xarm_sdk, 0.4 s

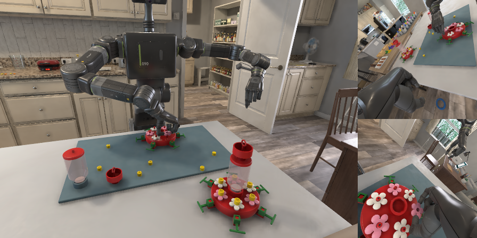R 427 -4 57, 0 -1 -100, -17 99 -1, 19, tips 16 23 106, 17 70 107, 6 45 64, -10 42 57, -22 42 52. L 413 413 164, 0 -1 -100, -70 71 -1, 16, tips 15 -25 125, 15 -69 125, 6 -43 74, -10 -41 65, -22 -39 60. Base. Camera 1160 -195 462, -87 29 -39, 31 95 2
right.set_servo_cartesian([426.8, -3.7, 57.1, -179.7, -0.3, -170.3])
right.set_gripper_position(171)
right.move_thumb(16.4, 23.3, 106.2)
right.move_index(17.3, 70.1, 107.5)
right.move_middle(6.3, 44.9, 64.3)
right.move_ring(-10.1, 42.1, 57.2)
right.move_little(-21.9, 41.5, 51.9)
left.set_servo_cartesian([412.6, 413.4, 164.0, -179.7, -0.3, -135.5])
left.set_gripper_position(143)
left.move_thumb(14.7, -24.9, 124.7)
left.move_index(15.0, -68.8, 125.2)
left.move_middle(6.4, -43.4, 74.3)
left.move_ring(-10.1, -40.7, 65.5)
left.move_little(-21.6, -39.3, 59.6)
base.move(0.0, 0.0, 0.0)

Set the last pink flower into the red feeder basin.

right.set_servo_cartesian([426.2, -3.6, 54.1, -179.7, -0.2, -170.3])
right.set_gripper_position(39)
right.move_thumb(16.5, 26.2, 105.0)
right.move_index(17.9, 65.9, 106.3)
right.move_middle(6.3, 44.4, 64.7)
right.move_ring(-10.5, 41.5, 57.9)
right.move_little(-21.2, 40.7, 52.5)
left.set_servo_cartesian([412.5, 413.4, 164.1, -179.7, -0.3, -135.5])
left.set_gripper_position(142)
left.move_thumb(14.8, -24.9, 124.8)
left.move_index(14.4, -69.3, 125.2)
left.move_middle(6.3, -43.7, 73.9)
left.move_ring(-10.2, -40.8, 65.6)
left.move_little(-20.7, -39.3, 58.9)
base.move(-0.1, -0.1, 0.0)
